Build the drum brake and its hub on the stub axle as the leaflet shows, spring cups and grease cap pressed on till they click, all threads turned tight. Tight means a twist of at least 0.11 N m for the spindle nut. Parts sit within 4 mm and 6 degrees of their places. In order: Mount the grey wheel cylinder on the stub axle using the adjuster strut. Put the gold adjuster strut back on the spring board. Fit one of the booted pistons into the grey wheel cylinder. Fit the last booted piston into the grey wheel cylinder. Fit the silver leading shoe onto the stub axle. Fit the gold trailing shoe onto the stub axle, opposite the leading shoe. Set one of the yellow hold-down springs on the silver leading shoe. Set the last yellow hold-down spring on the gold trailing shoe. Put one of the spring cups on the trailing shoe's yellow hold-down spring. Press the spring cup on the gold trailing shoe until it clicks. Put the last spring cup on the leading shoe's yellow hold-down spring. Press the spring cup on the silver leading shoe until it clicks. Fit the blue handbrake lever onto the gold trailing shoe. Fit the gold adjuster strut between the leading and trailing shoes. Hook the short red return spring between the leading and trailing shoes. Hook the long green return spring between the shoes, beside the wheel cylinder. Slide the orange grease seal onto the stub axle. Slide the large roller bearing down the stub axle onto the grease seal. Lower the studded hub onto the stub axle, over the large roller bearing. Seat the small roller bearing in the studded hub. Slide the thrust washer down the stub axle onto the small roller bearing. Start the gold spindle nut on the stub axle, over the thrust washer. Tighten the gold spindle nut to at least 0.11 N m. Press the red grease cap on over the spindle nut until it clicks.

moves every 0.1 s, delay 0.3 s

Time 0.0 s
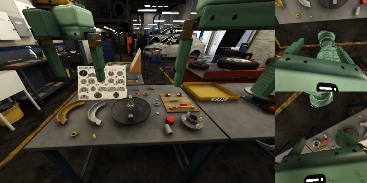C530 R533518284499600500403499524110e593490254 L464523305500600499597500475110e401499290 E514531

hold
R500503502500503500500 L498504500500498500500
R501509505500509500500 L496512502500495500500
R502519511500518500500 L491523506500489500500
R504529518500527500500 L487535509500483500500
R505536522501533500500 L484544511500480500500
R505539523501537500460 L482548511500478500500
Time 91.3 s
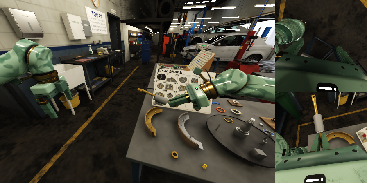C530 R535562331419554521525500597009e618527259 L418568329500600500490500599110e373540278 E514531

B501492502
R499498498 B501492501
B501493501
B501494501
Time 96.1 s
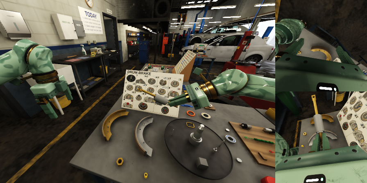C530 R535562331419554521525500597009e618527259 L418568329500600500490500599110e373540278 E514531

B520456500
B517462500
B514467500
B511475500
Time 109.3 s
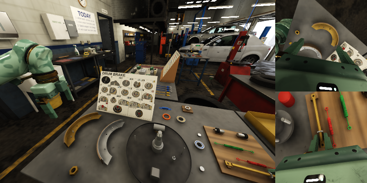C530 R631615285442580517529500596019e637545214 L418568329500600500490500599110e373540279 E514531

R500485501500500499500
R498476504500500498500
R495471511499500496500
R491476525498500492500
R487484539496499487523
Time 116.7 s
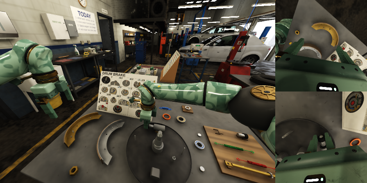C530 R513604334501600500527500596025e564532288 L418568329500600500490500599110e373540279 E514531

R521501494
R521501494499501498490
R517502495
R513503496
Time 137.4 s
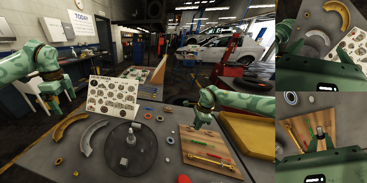C530 R581611339501600500526500597025e607538273 L419568334500600500490500599110e375540283 E514531

R442492499
R442492499
R443491499
R442491499
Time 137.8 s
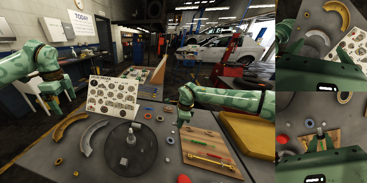C530 R556607339501600500526500597025e596535280 L419568334500600500490500599110e375540283 E514531

R443492499
R451498499
R462504499
R477507499
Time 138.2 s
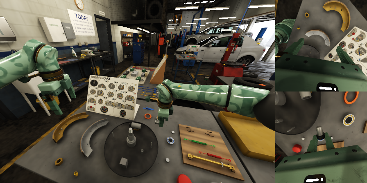C530 R530604338501600499526501596025e580534287 L419568334500600500490500599110e375540283 E514531

R489508499
R497505500
hold
hold
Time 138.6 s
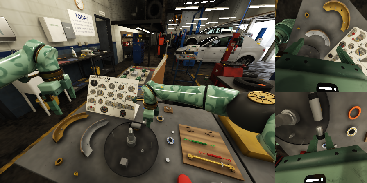C530 R516606338501600499526501597025e566536289 L419568334500600500490500599110e375540283 E514531

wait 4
R500502500
R499505501
R499511501
R499517501
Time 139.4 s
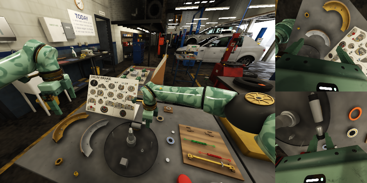C530 R515607338501600499526500597025e566537290 L419568334500600500490500599110e375540283 E514531

R499517500
R498513500
R495506500
R493502501
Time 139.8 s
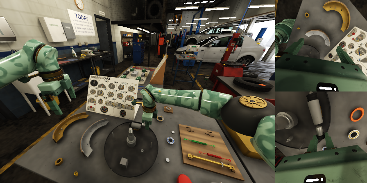C530 R515612339501600499526501597025e564540290 L419568334500600500490500599110e375540283 E514531

R490499502
R488499503
R487499503
R488499503
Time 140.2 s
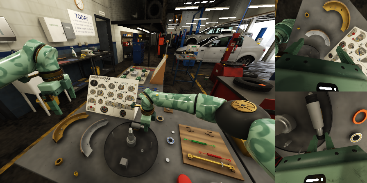C530 R513615339501600499526500597025e562543290 L419568334500600500490500599110e375540283 E514531

R492499502
hold
R499499499501499501500
hold
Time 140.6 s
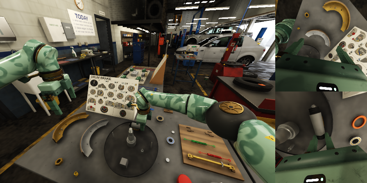C530 R508615341501600499526501596025e555544290 L419568334500600500490500599110e375540283 E514531

hold
R499499499500500500510
R499499500500500500507
R499499500
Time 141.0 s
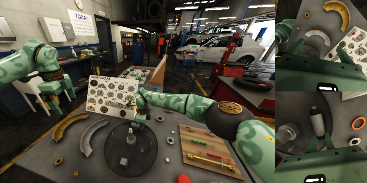C530 R507615341501600500526500597025e555544290 L419568334500600500490500599110e375540283 E514531

hold
hold
hold
hold
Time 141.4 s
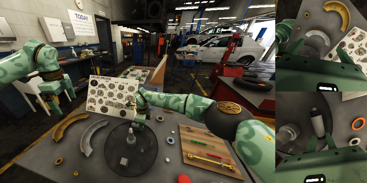C530 R507615341501600500526500597032e555544290 L419568334500600500490500599110e375540283 E514531

R500494500 L501507501500495500500
R501486500 L503516502500488500500
R505476497 L505529504500479500500
R512471492 L506540506500472500460
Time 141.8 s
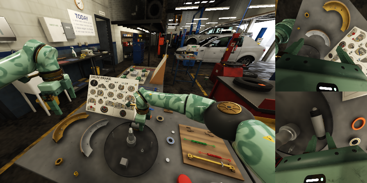C530 R507615341501600500526500597032e555544290 L419569334500600500489500599110e375540283 E514531

R524474485 L508547507500467500460
R536481478 L508548508501465500474
R545486472 L508549508501464500500
R549488469 L508549508501465500500
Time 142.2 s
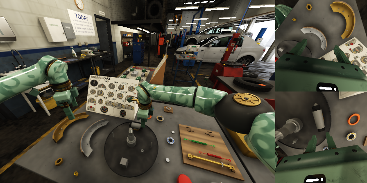C530 R511604339501600500526499597032e560538290 L422583336500600500455500589077e375545283 E514531

R551489467 L508548507501468500500
R551490467498500500500 L506543506501472500500
R551490468 L504531504501481499500
R551490467 L502519502501490499500
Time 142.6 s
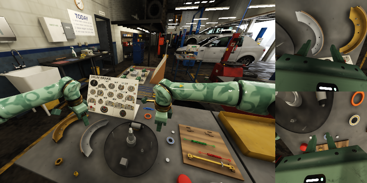C530 R530598327500600501525499597032e583529285 L425606340500600499416500554066e377552285 E514531

R551490467 L501508500
R552489467
R552489467
R551490467
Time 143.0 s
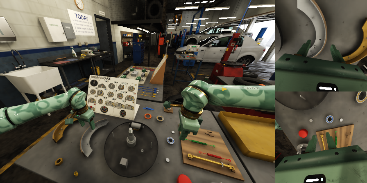C530 R552594313500600501525499597032e605525272 L427618341501600500405501532066e379558287 E514531

R550490468
R551490468
R550490468
R545491471
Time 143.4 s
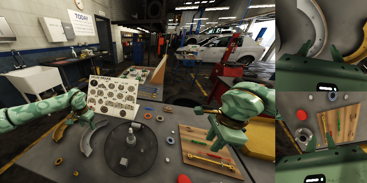C530 R574589299500600501525499597032e623523251 L427618341501600500405500532066e378558287 E514531

R534493478
R522496486
R510498493
hold
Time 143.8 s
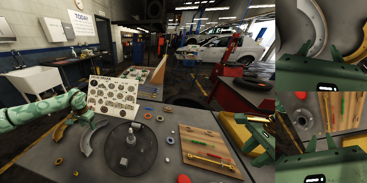C530 R594585286499600501525499597032e633527228 L427618341501600500405500532066e378558287 E514531

R501500499
hold
hold
hold
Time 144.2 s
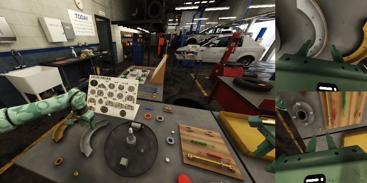C530 R598585284500600500525500597032e635529222 L427618341500600500405500532066e379558287 E514531

L500500501
hold
hold
hold
hold
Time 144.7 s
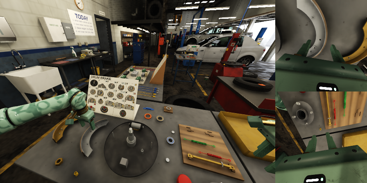C530 R599585284500600500525500597032e635529222 L427618342500600500405500532066e379558287 E514531

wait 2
L501512500500499501500
L501524499
L501526499
L501521500
L500516500500500500500
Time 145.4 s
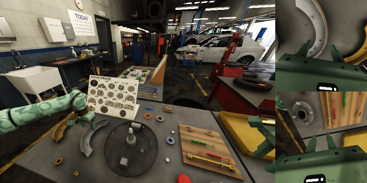C530 R599585284500600500525500597032e635529222 L427622342500600500405500531066e379559287 E514531

L500512499
L500506499
hold
hold
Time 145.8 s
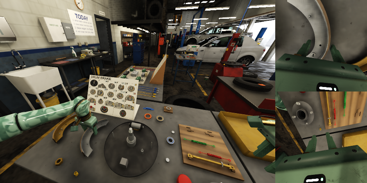C530 R599585284500600500525500597032e635529222 L427631342500600500405500531066e380563288 E514531

L500500500500500500467
hold
hold
hold
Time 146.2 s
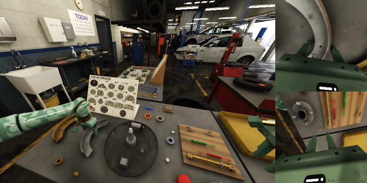C530 R599585284500600500525500597032e635529222 L427632342500600500405500531065e380563287 E514531

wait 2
L500493500
L501486499
L507476497
L514468494
L523467491500499500500
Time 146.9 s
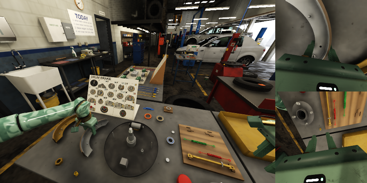C530 R599585284500600500525500597032e635529221 L427631342499600500405500531042e380563287 E514531

L531471489500498499500
L535472487499498499500
L536472486499498500500
L537473486500498500500
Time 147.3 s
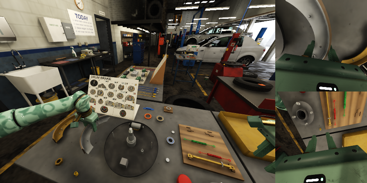C530 R599585284500600500525500597032e635529222 L433619339499600500405499530042e381560289 E514531

L538474486500498500500
L537480485
L536487486500499499500
L530500488500498499500
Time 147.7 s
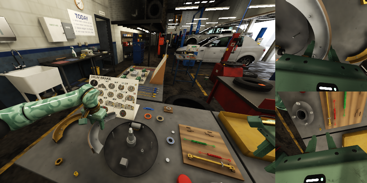C530 R599585284500600500525500597032e635529222 L449608334499600500404499527042e387559296 E514531

L521511491
L511515495
L503512498
L500506499
